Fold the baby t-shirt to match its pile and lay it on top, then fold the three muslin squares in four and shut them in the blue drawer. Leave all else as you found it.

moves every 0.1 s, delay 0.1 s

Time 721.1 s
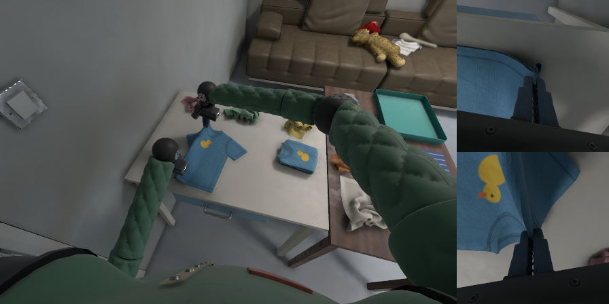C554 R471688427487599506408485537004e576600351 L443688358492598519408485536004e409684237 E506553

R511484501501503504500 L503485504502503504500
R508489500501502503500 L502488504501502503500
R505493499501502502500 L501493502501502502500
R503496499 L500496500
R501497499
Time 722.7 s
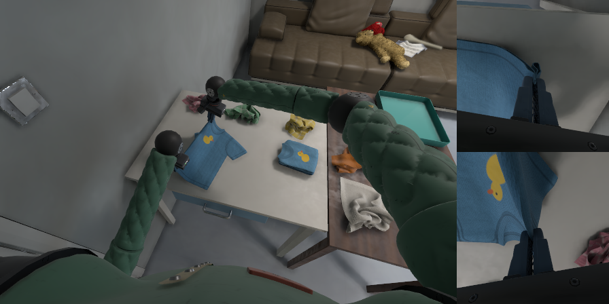C554 R477683430482598509412479543004e585598350 L444683363488597522412480542004e406683245 E506553

R505498503500502500500 L500498506500503500500 B498488511
R506498504500503500500 L500498506500503501500 B498487512
R506498505500503500500 L500499507500502501500 B498486513
R507498505500503500500 L500499508501503500500 B498485514
R507498505500503500500 L501498509501503500500 B498485514
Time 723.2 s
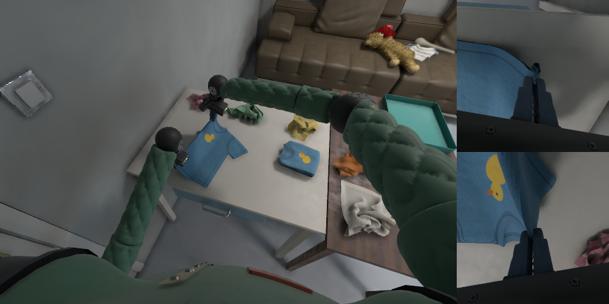C554 R480683432482598510414480547004e586598349 L444683367489597522413480546004e405682249 E506553

R507498504501503500500 L500498509500503500500 B498484514
R507498505501503500500 L500498509500503500500 B497483515
R508498505500503501500 L501498509500503500500 B497483516
R508498505500503501500 L501498509500503500500 B497483516
R508498504500503500500 L501498509500503500500 B498483515
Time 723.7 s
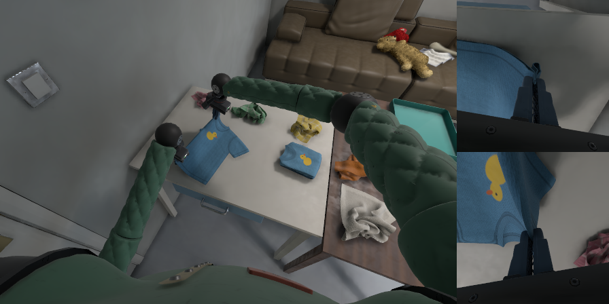C554 R483682435482598511417479552004e587598349 L443683372490597523416480550004e403682254 E506553

R507499505500503500500 L501499509500503500500 B498483515
R508499505500503500500 L501499509501503501500 B498483515
R508499504500503500500 L501498509501503501500 B497484515
R507497504501503500500 L501498509500503500500 B497484514
R506497503501503500500 L501498508500503500500 B498485513
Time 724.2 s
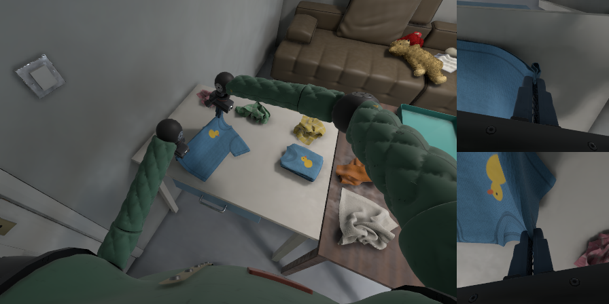C554 R487683438483598512420480556004e587597349 L444683377491597523419479555004e402681258 E506553

R507498503500503500500 L501498507500503500500 B498486513
R506499503500503500500 L501499506500503500500 B498488512
R505499502 L501499506 B498489511
R505498502500502500500 L501498505501502500500 B499489510
R505498502 L502498504 B499490508
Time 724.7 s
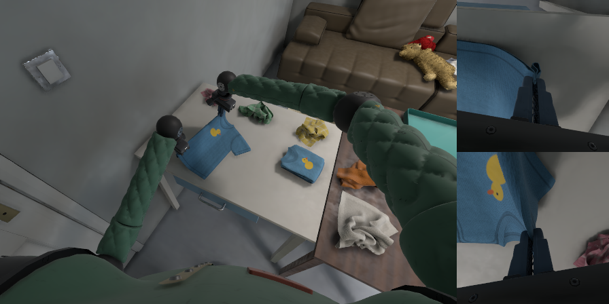C554 R489683440484598513422480559004e588597349 L444683381492597523421480558004e402680262 E506553

R505498501500502501500 L501498504500502501500 B499492507
R504498501 L501498503 B499494506
R502498500 L501498502500501500500 B499495505
R501498500 B499496503
hold
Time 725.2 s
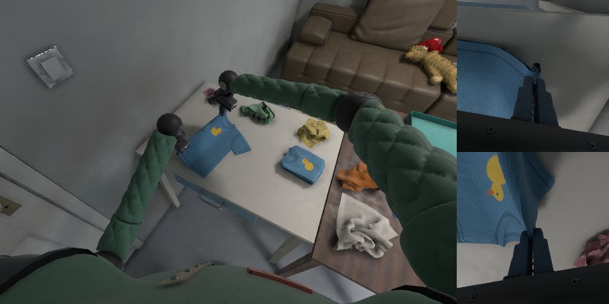C554 R491683441484598513424479561004e589597349 L444683383493597524423480560004e401679264 E506553

hold
R501498499500501500500
hold
hold
hold
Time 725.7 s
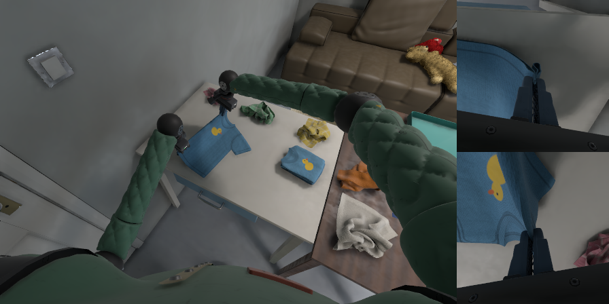C554 R491683441484598513424480562004e589597349 L444683383493597524423480560004e402679264 E506553

hold
hold
R505497498500501501500 L503497500500501501500
R509495498501502501500 L505495502501502501500
R513493498501504501500 L506493504501504501500
R516490497502506502500 L505490506502505502500
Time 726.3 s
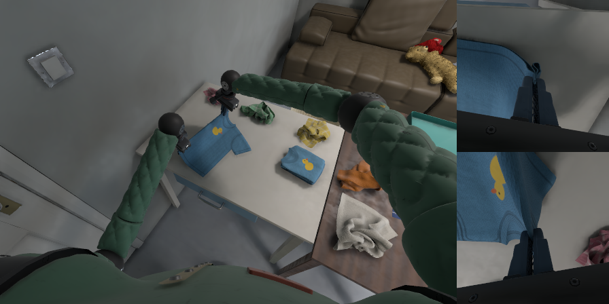C554 R493682441483598514425478563004e591597348 L446682384493597524424479562004e402679265 E506553

R520487496502507502500 L506487510502507502500
R524486495502508503500 L508486512503508502500
R526484495503510503500 L509485513503510503500
R528483495504511503500 L509483515504511503500
R531480494504512503500 L510481518504512503500
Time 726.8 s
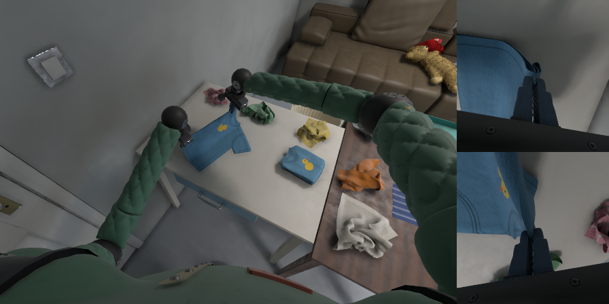C554 R505675439482596521437472572004e605595345 L449675390492595530435473571004e399677272 E506553

R532480492504513503500 L511480519504512503500
R532480492504513503500 L512479520504513503500
R533479491504514503500 L514478522505514503500
R532478491504514503500 L515478523505514502500
R530478490505514503500 L515478522505514502500
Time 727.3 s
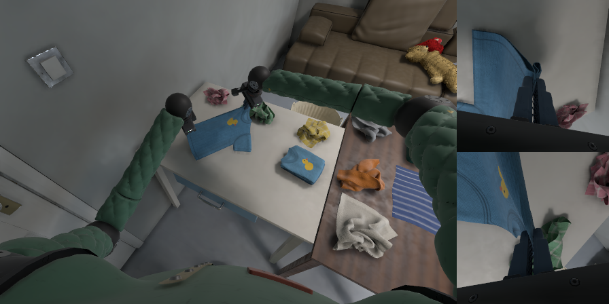C554 R521665435483593532457464583004e623591337 L455666401495592538455464582004e395671284 E506553

R528479490505514502500 L514478522505514502500
R527479490504514501500 L514479523505513502500
R524479490504514501500 L514479523504513501500e506489526
R521480490504513501500 L514480521504513500500
R519482490503512501500 L513481520503512500500
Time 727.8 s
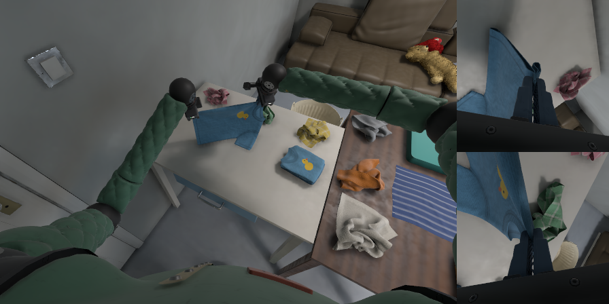C554 R535655431490590543480456587004e637588329 L462655414503589546477456587004e394665297 E506553

R516483491502511500500 L511482519503511500500
R514484491502510500500 L510483517502510500500
R511484491502510500500 L509484516502510500500
R511483491501511500500 L510483517502510501500
R510482491501511500500 L510483518502510501500
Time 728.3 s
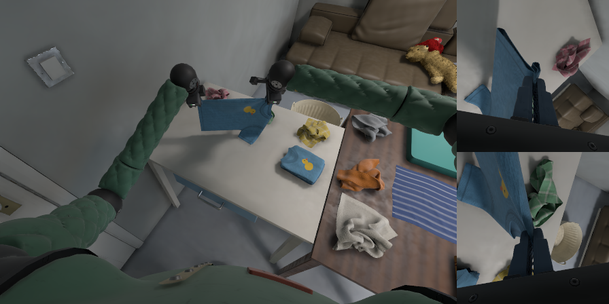C554 R543647426498588548498452588004e644586324 L468647424512587548494453588004e395659307 E506553

R509482490501511500500 L510482519502511501500
R509483489501511499500 L511482518502511500500
R508483490502511499500 L511482518502510500500
R507482490502511500500 L512482518502510501500
R507482491501511500500 L512482517501511501500
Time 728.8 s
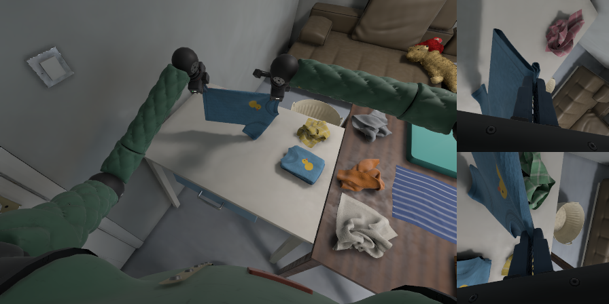C554 R548637421509586549517450585004e647583322 L475637435520586547513450585004e397650320 E506553

R506482491501511500500 L512482517501511501500e512485522
R504484491501510499500 L511483516502510501500e513487520
R504484491501509499500 L511484514502509501500
R503485492501509500500 L510485513502508501500
R503486493501509500500 L510485513501508501500
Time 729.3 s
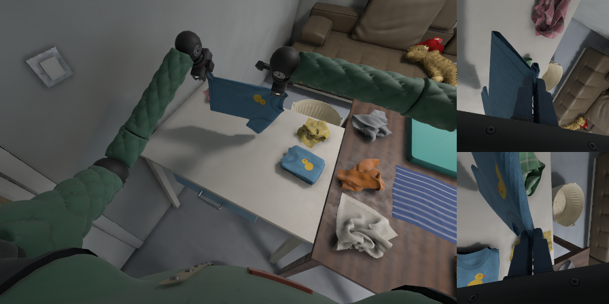C554 R551630417518586549530448580004e647581322 L481630443527585545528449581004e400645328 E506553

R502488494500508499500 L510487511501507501500
R501488494500506499500 L509488509501506500500
R500490495501505500500 L507491507501505500500
R501491495501505500500 L505491506501505500500
R500494496 L503493504
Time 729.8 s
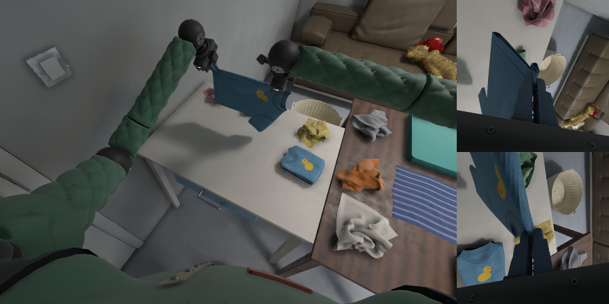C554 R552624414524585547540447575004e646580323 L486624449531585543538447576004e404638335 E506553

R500496498500502500500 L501496502501502500500
R500497499
hold
R499498498 L500498499
hold
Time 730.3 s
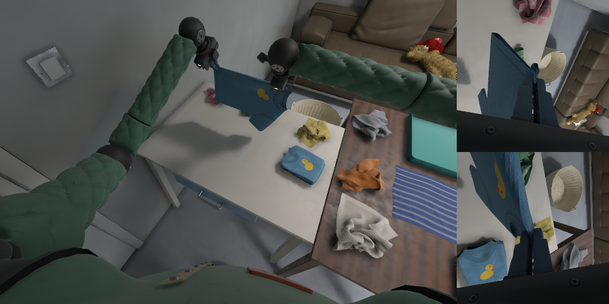C554 R552624414525585546541447574004e646580324 L486624450532584543539447575004e404637336 E506553

L499498499500500501500
L499498499
R499499499
R498499499
hold
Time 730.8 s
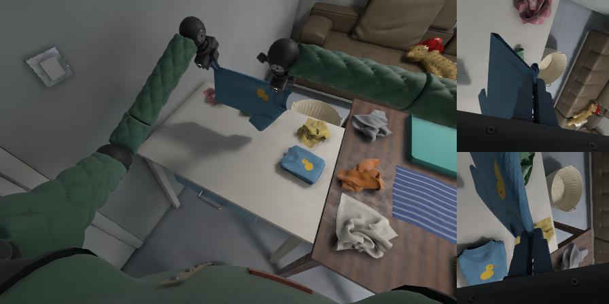C554 R552624414525585546541447574004e646580324 L486624450531585543539447575004e404637336 E506553

hold
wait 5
R499501498 L499501498
R498504497 L498504497
R497509495 L497508495
R497512494 L497512494501500499500
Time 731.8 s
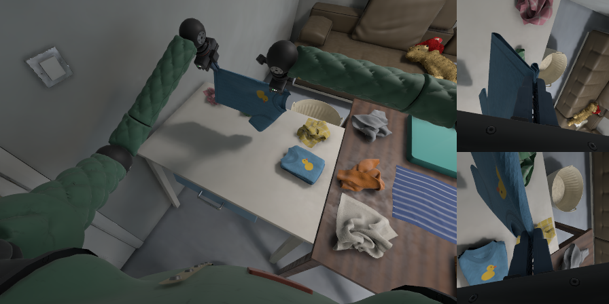C554 R551626413525585546541447574004e646581324 L486626449531585543539447575004e403638335 E506553

R496515493501500499500 L496516493
R496516492 L496517492
R495517491 L496516491
R495518490501500500500 L495517490501500500500
R494516489e495508501 L494516489e498512488
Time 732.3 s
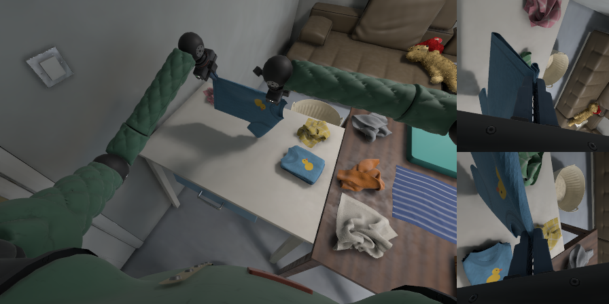C554 R549634410526584547541446574004e645585323 L484634446532584544539446575004e401642330 E506553

R494515488501501499500 L493516488501500499500
R492514486502501499500 L492515486502500499500
R490516483 L491516483502500499500
R489516481502500499500 L490517481502500499500
R490517480 L490516481
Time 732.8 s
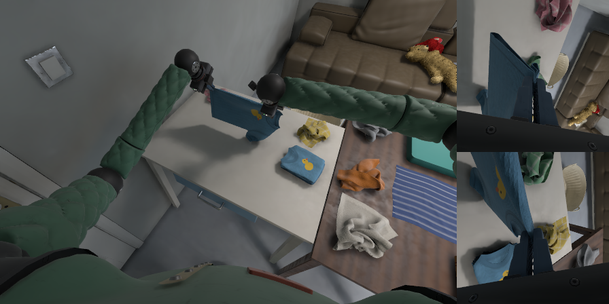C554 R545644402527582550540443572004e644590322 L480644438533582546538443573004e394650318 E506553

R490517481502500499500 L490517481502500499500
R490517481 L490517481
R490517482502500499500 L491517482502501499500
R491517482502500499500 L491516483e493510480
R491518482502500499500 L490518482502500499500
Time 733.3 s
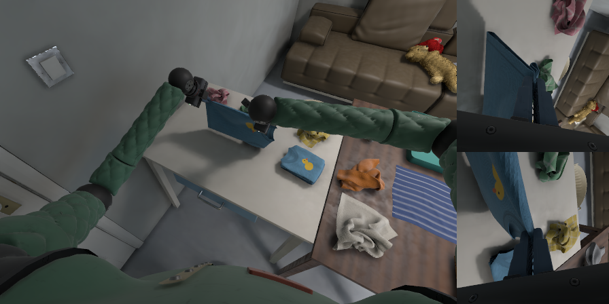C554 R540653394529581552539441570004e642596322 L475653430535580549537441572004e388655309 E506553

R491518482 L491517482
R490519481502500499500 L491519481502500499500
R490519481502500499500 L491519481502500499500
R490518481502500499500e491504505 L490519481502500499500
R491519481502500499500e490494511 L490519481502500499500
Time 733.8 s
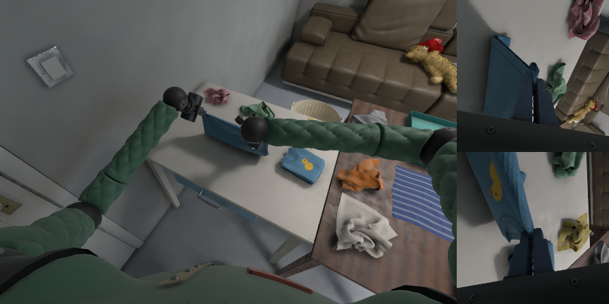C554 R535664385530578554538438569004e639603321 L470664421536578551536438570004e382660296 E506553

R491518482e489490514 L490518482
R491519481501500499500e487492514 L490519482502500499500
R491517482502500499500e486492514 L491518482502500499500
R491518482e484491515 L492518481502500499500
R491517482501501499500e483493515 L492516482
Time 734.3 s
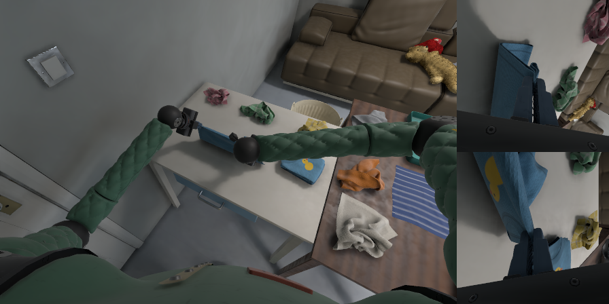C554 R529675375531576557537435566004e632598329 L465675410537576554534435568004e374663280 E506553

R492516483501501499500e482493515 L492516483502500500500
R492516483502500499500e481491516 L492516484502500499500
R493515485e481491515 L492515484502500499500
R493514484501500500500e483499510 L493513485
R493512486501500500500e487506505 L494512486502500500500
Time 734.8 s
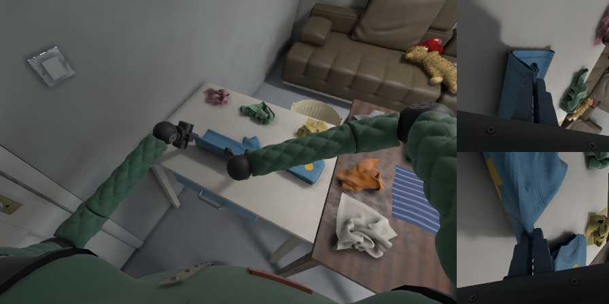C554 R525684367532574559536433565004e623595337 L460684403538574556533433566004e370664268 E506553

R494512485501500499500e485504507 L494511486502500499500
R494511486502500499500e481498511 L493511485
R493511486e481501509 L493512485501500499500
R493512485501501499500 L493512486502500499500
R493512485501501499500 L493511486
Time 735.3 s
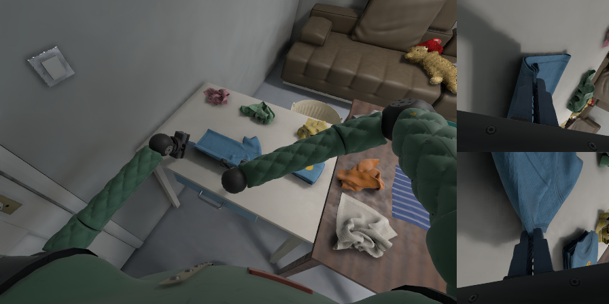C554 R521691360534572561535431563004e615597340 L457691396540571558532430564004e366664258 E506553

R494512485502500499500 L493510486502500500500
R494510487 L494509487e498501487
R494509487501500500500 L495509487501500499500e499501487
R496507490501500500500e489504503 L496507489501500499500
R497506491e487498506 L496506491
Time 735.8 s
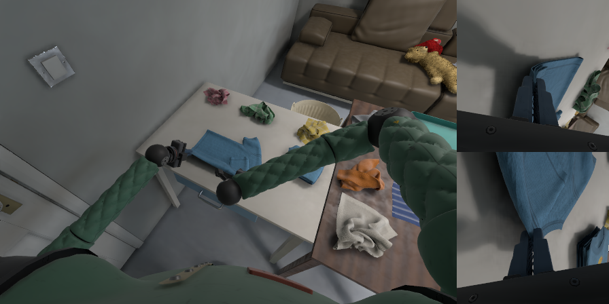C554 R518697353534570562534429561004e609603341 L453697389540570559531429563004e364664250 E506553

R497504494501500500500e487495507 L497504494501500500500
R499502496e489494507 L499502496
Re494496504
hold
hold
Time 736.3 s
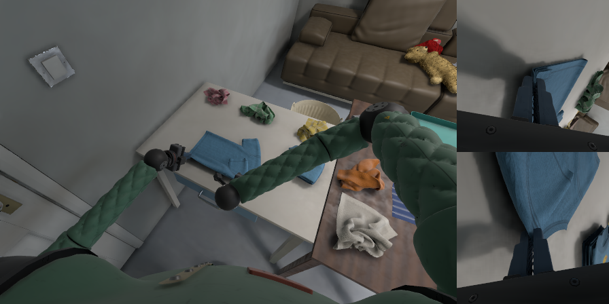C554 R517698352535570563534428561004e606601343 L452698388540569560531428562004e363664248 E506553

hold
hold
R500499499
hold
R501499499
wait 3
R501498499500500500516 L500498499500500500516
R501497499 L500497499
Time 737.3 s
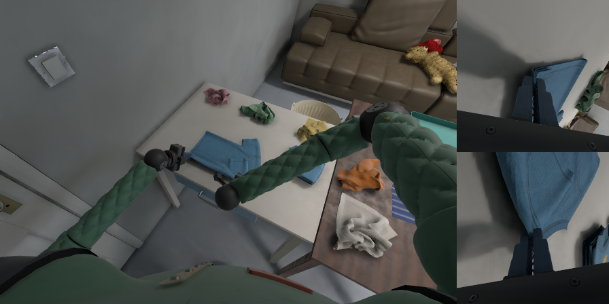C554 R517699352534570563534429561004e606601343 L452698388540570559531428563004e363664248 E506553

hold
hold
L501498499
hold
R500498498 L500498497
R499498496 L499498496
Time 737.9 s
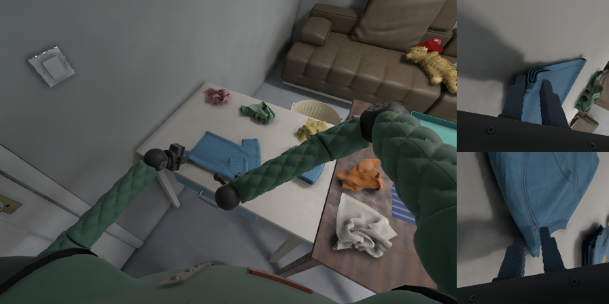C554 R517698352535570563534429561020e606600343 L452698388540570559531428563020e363663248 E506553

R497498494 L498497494
R497497492 L497496492
R496496490 L496496491
R496496490 L496496491
R496496491e491498504 L496495491
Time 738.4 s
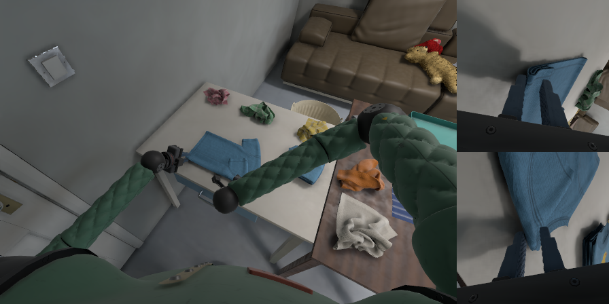C554 R515697348534570563534429561020e604602343 L450697384540570559531428563020e360662245 E506553

R497495492e487491508 L497495491
R497494494e488488509 L498495493
R498494495500500500503e490490507 L499494495500500500503
R500492498e497490505 L500491498
R502490499499500501500 L501489499499500501500
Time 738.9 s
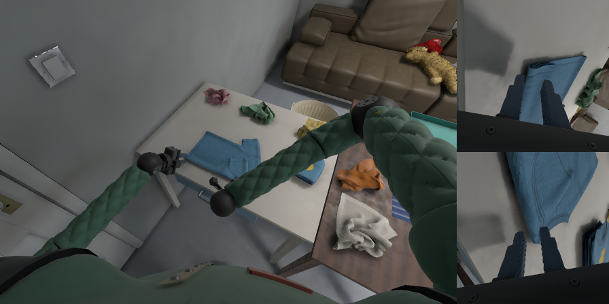C554 R514695345535570563534428561020e600598347 L449695381540570559531428563023e358660243 E506553

R502492499 L501491499
hold
hold
hold
hold
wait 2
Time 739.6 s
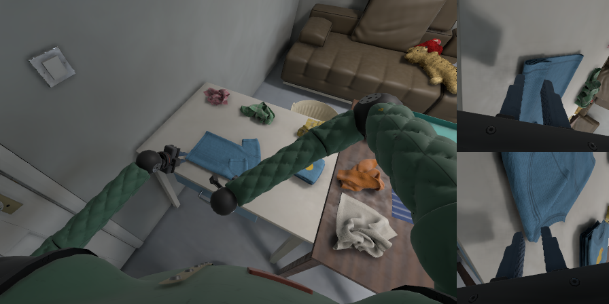C554 R514693345534571562535429562023e600596347 L449693381540570559532429563023e358660244 E506553

hold
hold
hold
R501498499
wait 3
R502491500498500501505 L501491500498500502505
R502483501495500502510 L502483501495500503510
R502480502494500503500 L503479502494500503500e500498523
R502482502493500504500 L503481502494501503500e501499524
